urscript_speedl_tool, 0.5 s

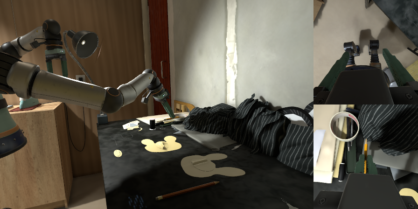R 65 207 942, 44 86 24, 46 2 -89, 5. L -436 12 867, 0 100 0, 90 0 -44, 80. Camera 266, -1 16 99, 100 5 0

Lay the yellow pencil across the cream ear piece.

speedl(in_tool([-0.048, 0.170, -0.093, 0.00, 0.00, 0.02]), a=5) # right
rq_move(255) # right
speedl(in_tool([0.000, 0.000, 0.000, 0.00, 0.00, 0.00]), a=5) # left
rq_move(0) # left
